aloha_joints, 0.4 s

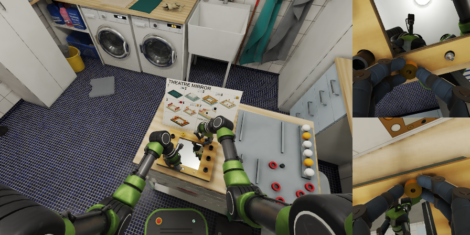R joints -1 8 74 38 -65 108, 542 -154 45, 0 0 -100, -48 -88 0, 20, tips 0 -19 144, 12 16 146, -12 21 147. L joints -23 2 82 38 -97 72, 391 18 43, 0 0 -100, -65 -76 0, 11, tips 0 14 144, 12 -16 146, -12 -13 146. Torso joints 815. Base. Head 0 57. Camera 103 -1 967, 54 0 -84, 0 -100 0
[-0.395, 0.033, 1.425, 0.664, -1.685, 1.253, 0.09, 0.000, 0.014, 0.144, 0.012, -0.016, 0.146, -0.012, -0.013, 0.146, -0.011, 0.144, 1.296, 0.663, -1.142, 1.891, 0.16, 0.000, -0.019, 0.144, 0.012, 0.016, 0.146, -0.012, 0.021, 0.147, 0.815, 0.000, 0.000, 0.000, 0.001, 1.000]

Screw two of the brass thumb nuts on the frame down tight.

[-0.395, 0.046, 1.413, 0.657, -1.711, 1.224, 0.00, 0.000, -0.017, 0.125, 0.012, 0.013, 0.132, -0.012, 0.011, 0.133, 0.007, 0.215, 1.202, 0.709, -1.368, 1.568, 0.27, 0.000, -0.026, 0.145, 0.012, 0.025, 0.147, -0.012, 0.025, 0.146, 0.815, 0.000, 0.000, 0.000, 0.000, 1.000]
